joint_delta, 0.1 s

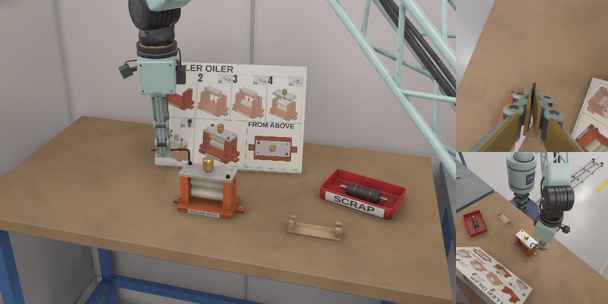R joints 37 47 80 -1 51 -55, 764 -556 153, 1 -3 -100, 33 -94 4, 3. Torso joints 159. Camera 301 475 721, 25 -85 -46, -96 -28 0

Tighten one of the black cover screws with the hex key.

R500501501494497496497
